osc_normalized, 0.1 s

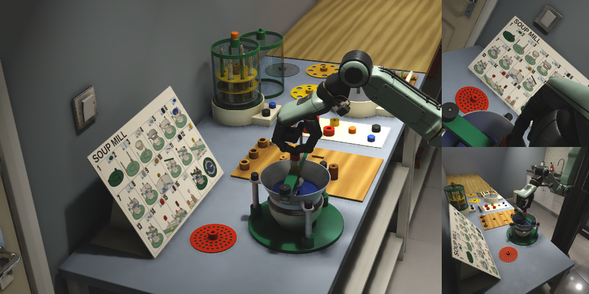R 546 134 213, 6 1 -100, 96 26 6, 0, tips 22 47 128, 26 63 130, 8 52 90, -13 49 80. Base. Camera -66 1457 1059, 46 -74 -49, -87 -50 -6

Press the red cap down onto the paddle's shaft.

[-0.001, -0.002, -0.015, 0.000, 0.000, 0.000, 1.00, 0.003, 0.018, -0.009, 0.004, -0.013, -0.010, 0.000, -0.003, -0.017, 0.000, 0.000, -0.016, 0.000, 0.000, 0.000]
